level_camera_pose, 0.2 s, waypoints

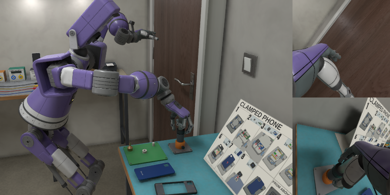R 153 566 1114, -1 100 -1, 90 1 -44, 45, tips 16 16 124, 23 77 125, 7 77 126, -10 40 65. L 51 217 1601, 97 22 13, 11 10 -99, 96, tips 15 12 123, 21 -106 124, 4 -106 125, -13 -107 122. Base. Camera 664, 0 35 94, 100 0 0
R538642528499600499590501456045t500500500i500500500m500500500r500500500 L513554650597522513511510401096t500500500i500500500m500500500r500500500 B500500500

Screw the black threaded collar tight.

R538642529499600500600501501045t501501500 L513554650597522514512510401096
